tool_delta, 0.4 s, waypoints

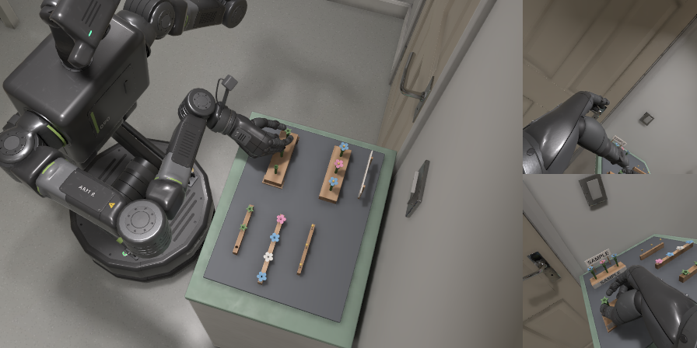R 69 1162 618, 74 55 38, 48 -3 -88, 9, tips 15 30 125, 15 63 125, 6 44 74, -10 40 66, -21 39 59. L 30 949 911, 20 9 -97, -96 21 -18, 96, tips 15 12 123, 21 -106 124, 4 -106 125, -13 -107 122, -28 -104 102. Base. Camera 1240, 1 92 40, 100 -1 0

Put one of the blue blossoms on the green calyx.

R496514473499498500511t500492500i500508500m500500500r500500499l501500500 B500500500
